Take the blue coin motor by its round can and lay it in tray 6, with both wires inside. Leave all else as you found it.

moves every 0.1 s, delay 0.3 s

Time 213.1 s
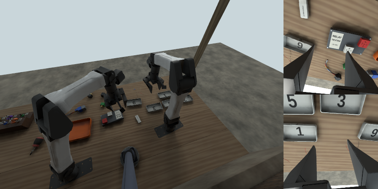C550 R528635372500600497408499461075 L461631331498600498408498461075

hold
R497500502 L499500500
R491501505501499500492 L497500499
R479502513501497501500 L494499496
R464502522502495501490 L489498493
R456503527503494501500 L486495491
R452504527503493501492 L484493491
R453505527503493502500 L484493492
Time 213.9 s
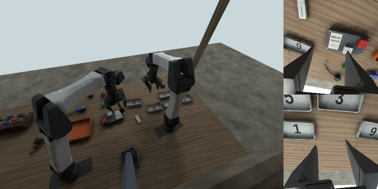C550 R522636376500600498409499458061 L459632329498600496408496461075

R453508527503493502490 L484494492
R454511526503493501500 L484494492
R454515524502493501487 L484495492
R456520522502493501500 L484495492
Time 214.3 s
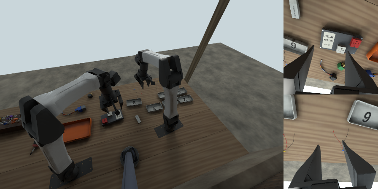C550 R505637386497600503414499450043 L454631326498600497408497461075

R459526521502492501492 L484495491
R466530517502493501500 L485494491
R475531513501493501500 L487495492
R485527507501495500500 L489496494
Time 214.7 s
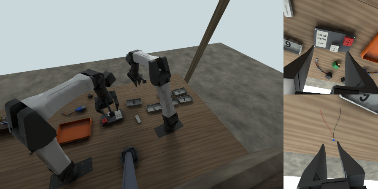C550 R489643395495600506419499442022 L448630323498600496408497461075

R492522504501496500500 L492497496
R496515501 L494498498
hold
R499508497499498499500
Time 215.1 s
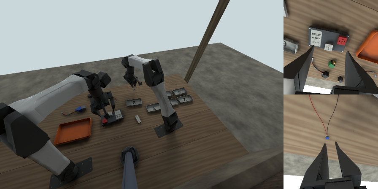C550 R483652398493599508422500437022 L445629320498600496408497461075

L498498500
hold
R502507499499500499500
R504509500500502498500
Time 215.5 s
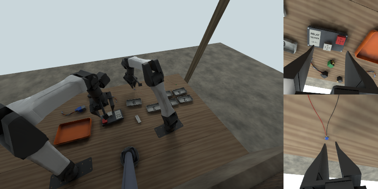C550 R482653398493599508423499437022 L444629320498600496408497461075

R506513501500505498500
R508516502501509497500
R507517503501510497500
R507516503501509497500
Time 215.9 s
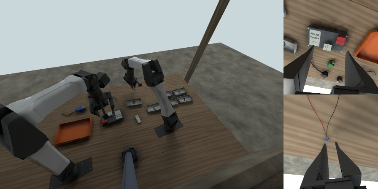C550 R484655399494600508421501439022 L444629320498600496408497461075

R506514503500507498500
R505513502
R504512501
R504510500
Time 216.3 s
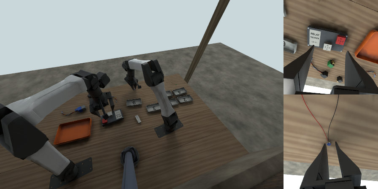C550 R485659399497599510416503447022 L444629320498600496408497461075

hold
hold
R504508500499502498497
hold
R504508500500501498497
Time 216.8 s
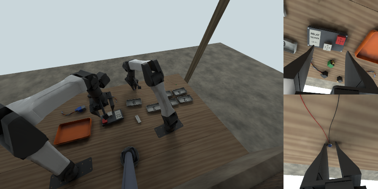C550 R485660399497599510415503447022 L444629320498600496408497461075

hold
R505508501499501498497
hold
R504508500500501498497
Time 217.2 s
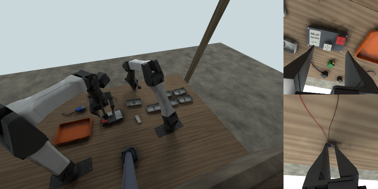C550 R485659399497599510415503447016 L444629320498600496408497461075

hold
R505508501499501498497
hold
R504506501
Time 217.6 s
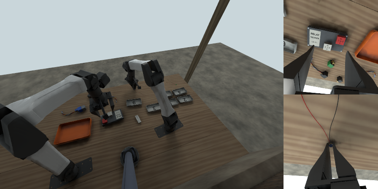C550 R485659399497599510415503448010 L444629320498600496408497461075

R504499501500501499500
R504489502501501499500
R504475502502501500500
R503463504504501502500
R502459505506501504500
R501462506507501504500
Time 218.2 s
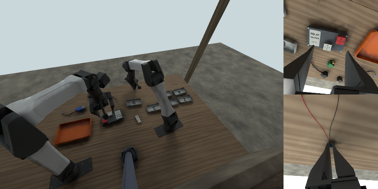C550 R485659399498600509415503448009 L444629320498600496408497461075

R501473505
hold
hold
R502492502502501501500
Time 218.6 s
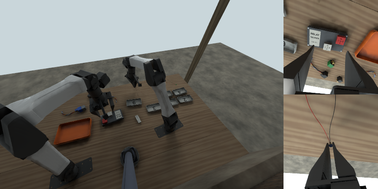C550 R486649399495599513414503448010 L444629320498600496408497461075

hold
R501489501502500501500
R499485497502498501500
R494480487504494503500
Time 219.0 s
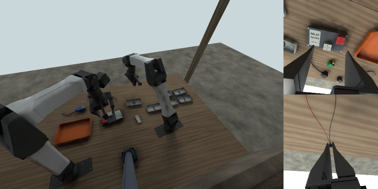C550 R485647400494599514414502448009 L444629320498600496408497461075

R487475475506489505500
R479477462507484506500
R474483456508482507500
R475492456507482507500
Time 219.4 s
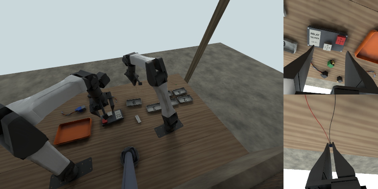C550 R484643396491598517418502443009 L444629320498600496408497461075

R479497459506484507500
R485499468504487506500
R490499477503491504500
R493498486502494503500
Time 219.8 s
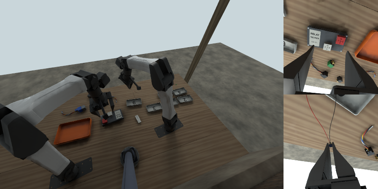C550 R475640380479595522431502427009 L444629320498600496408497461075

hold
R498497496
hold
hold
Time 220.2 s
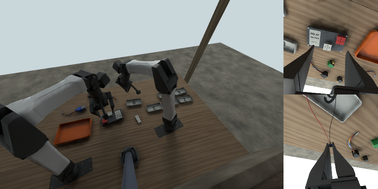C550 R472640375475594522437501423009 L444629320498600496408497461075

R498498497501499501500
R498501497501500501500
R498505495500501501500
R498510492500500501500
R500512489500495501500
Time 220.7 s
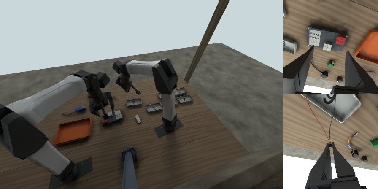C550 R472641374475594522437502423009 L444629320498600496408497461075

R501511486501488501500
R502507485501483501500
R501504485500480501500
R500503486500479501500
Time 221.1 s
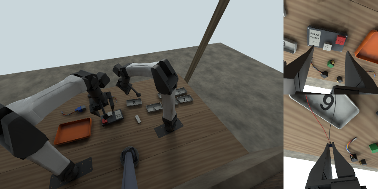C550 R473646371475595520441501419009 L444629320498600496408497461075

R500504486499478500500
R501504486499478500500
R501504485499478499500
R502505484499479499500
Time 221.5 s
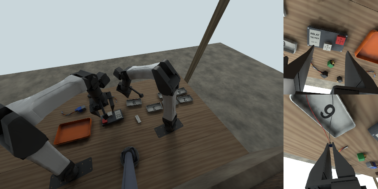C550 R473649366471595512463501407009 L444629320498600496408497461075

R502506483499479498500
R503509484499480498500
R503512485499482497500
R503515489499487497500
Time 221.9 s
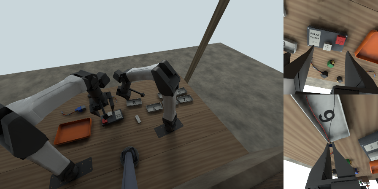C550 R474651362471596504488500401009 L444629320498600496408497461075

R502519494499492496500
R501520498
R501518499499498497500
hold
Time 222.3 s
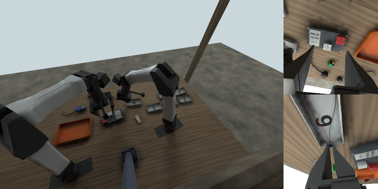C550 R475655359474597499505501400009 L444629320498600496408497461075

R501508498500499499500
hold
hold
R501506498500499499508
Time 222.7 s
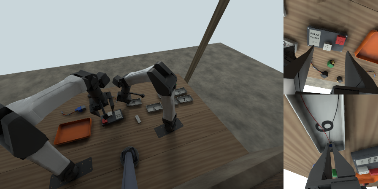C550 R475658359475597499506500400009 L444629320498600496408497461075

hold
R501506498
R501502498
R501497498
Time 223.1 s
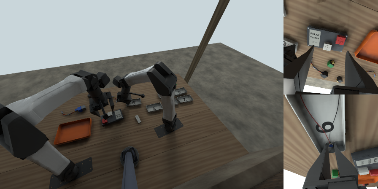C550 R475658359475597499505501400017 L444629320498600496408497461075

R501486499500499498500
R502473500500499496510
R501464501501500493500
R503463500502500489540
R509466495502500486539
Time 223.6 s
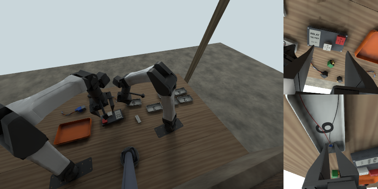C550 R476656358478598498506499400017 L444629320498600496408497461075

R516470490501500484527
R519478487500501485500
R517486487500501489500
R511493491
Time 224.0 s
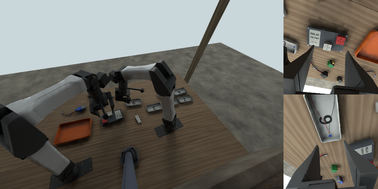C550 R478643358491600500506501400075 L444629320498600496408497461075

R505496496500500498500
R502497498
hold
hold
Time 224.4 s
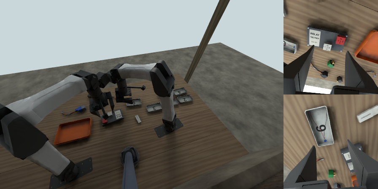C550 R484638354503600499505499400075 L444629320498600496408497461075

hold
hold
hold
hold
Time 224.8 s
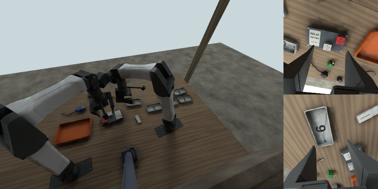C550 R484638354503600499505499400075 L444629320498600496408497461075

hold
hold
hold
hold
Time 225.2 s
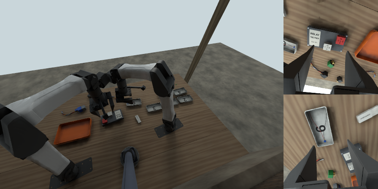C550 R484638354503600499505499400075 L444629320498600496408497461075

done
